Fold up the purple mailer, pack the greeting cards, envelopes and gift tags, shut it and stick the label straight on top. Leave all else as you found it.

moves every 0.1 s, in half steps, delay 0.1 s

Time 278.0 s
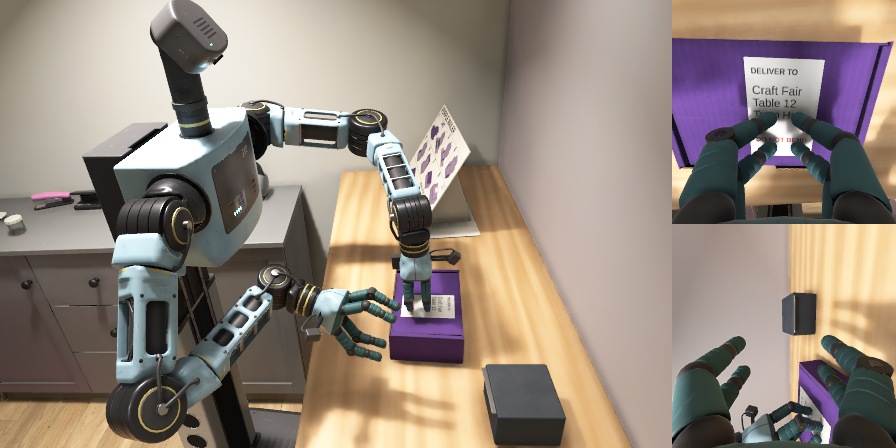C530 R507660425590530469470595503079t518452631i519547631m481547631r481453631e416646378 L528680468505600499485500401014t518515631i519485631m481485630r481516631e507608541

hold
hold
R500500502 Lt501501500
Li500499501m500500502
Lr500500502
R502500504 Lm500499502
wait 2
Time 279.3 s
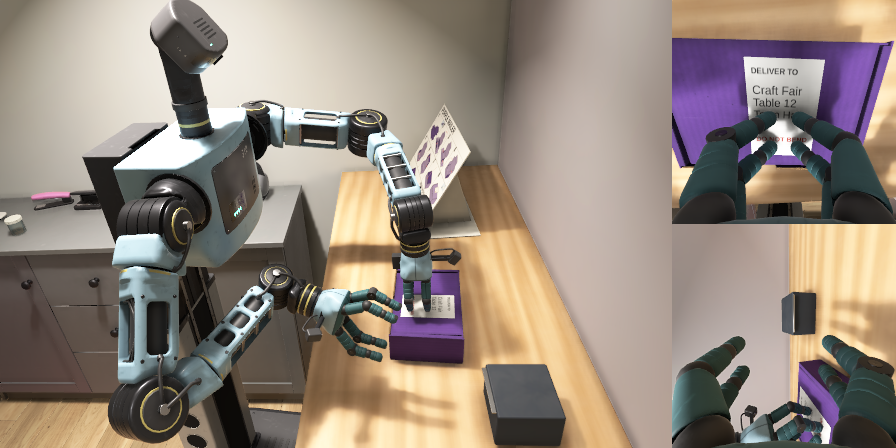C530 R507661425590530469470595503080t518452631i519548631m481548631r481452631e417647378 L528680468504600499485500401015t519516631i519484631m481485632r481516632e508608541

L501428526m500498499r500502499
L507434548t500505500i500496500m500495499r500505499
L514450576t500506500i500494500m500495499r500506499
L520460600
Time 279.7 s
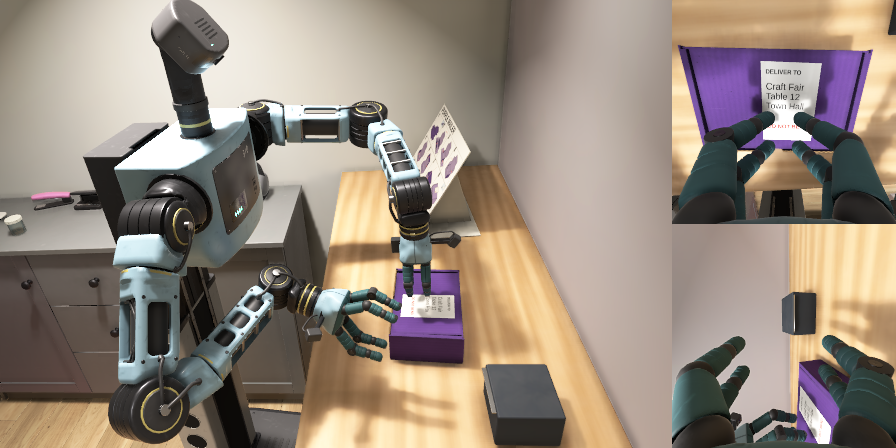C530 R507661425590530469470595503080t518452631i519548631m481548631r481452631e416647378 L529669471505600499485500401020t518518631i519482631m481482632r481518632e508603545

L523466616t500511500i500488499m500489499r500512499
R498500502 L523468622t500505501i500495500m500495500r500506500
L523468622t500515500i500485500m500484500r500515500
L523470620t500505500i500495500m500494500r500505500
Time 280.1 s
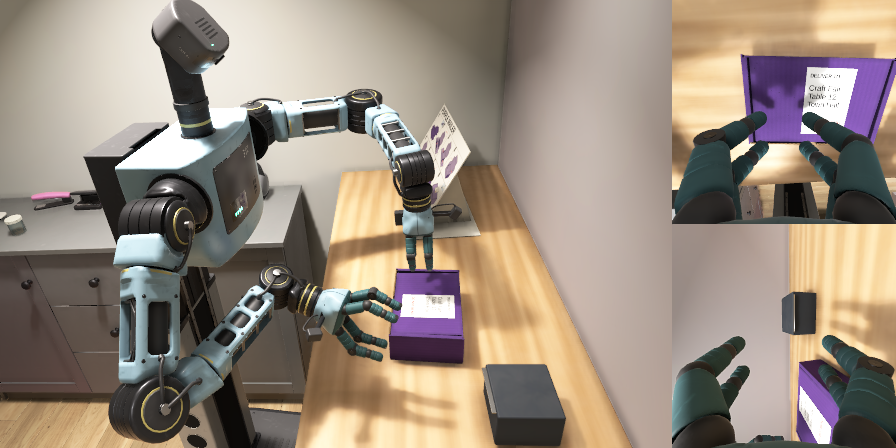C530 R507661426590530469470595503080t518452631i519548631m481548631r481452631e416647378 L533663488506600499485499401039t518528631i519473631m481473631r481527631e506600561

L520472606t500515500i500484500m500484500r500515500
L516478588t500519500i500480500m500480500r500520500
L509486556
Li500488499m500488499
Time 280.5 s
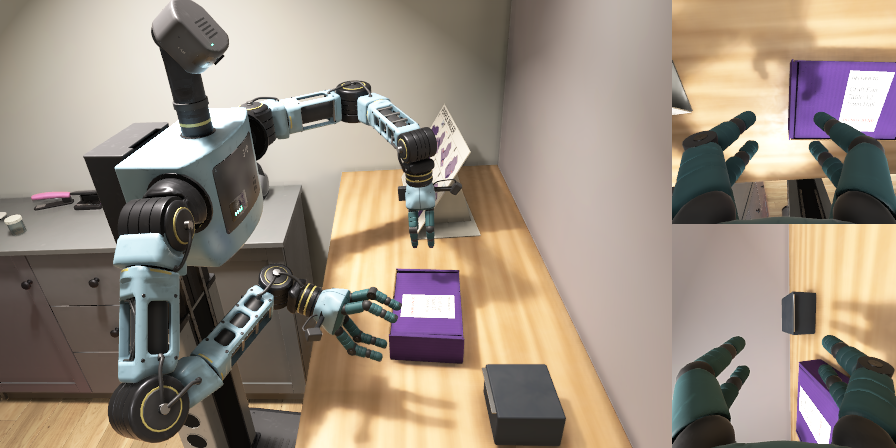C530 R507661426590530469470595503080t518452631i519548631m481548631r481452631e416647378 L536659506505600498485499401067t518543632i519459632m481459632r481540632e500598575

hold
L498498502
hold
hold
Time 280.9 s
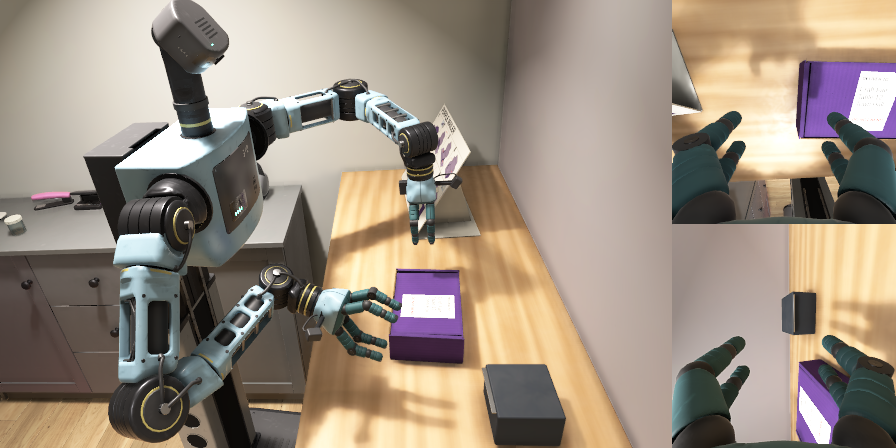C530 R507661426590530469470595503080t518452631i519548631m481548631r481452631e416647378 L537658509505600499485500401089t518553631i519448631m481447631r481552631e499598578

hold
hold
hold
hold
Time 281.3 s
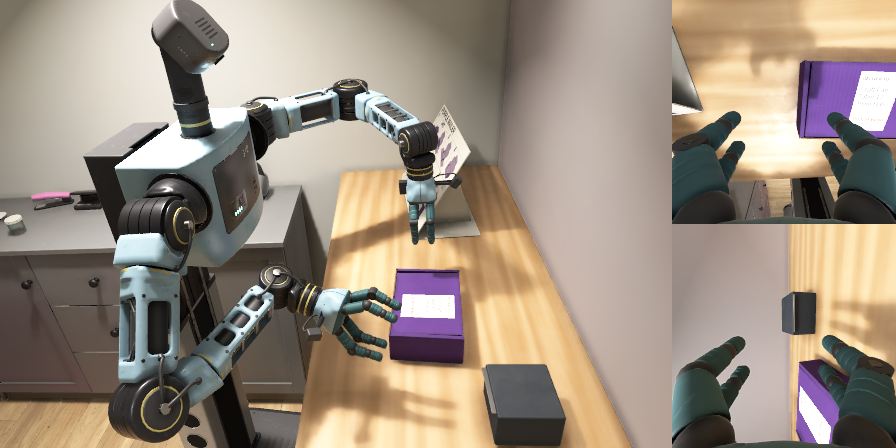C530 R507661426590530469470595503080t518452631i519548631m481548631r481452631e416647378 L537658509505600499485500401090t518553631i519447631m481447631r481552631e499598578

hold
hold
hold
hold
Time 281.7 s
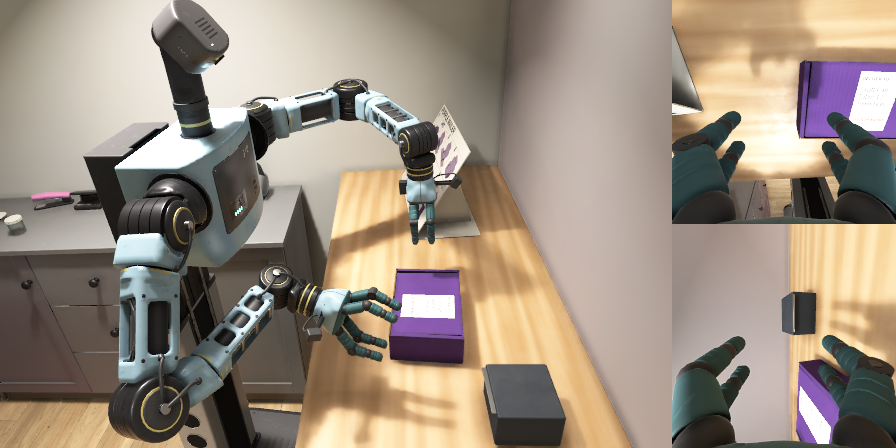C530 R507661426590530469470595503080t518452631i519548631m481548631r481452631e416647378 L537658509505600499485500401090t518553631i519447631m481447631r481552631e499598578

done
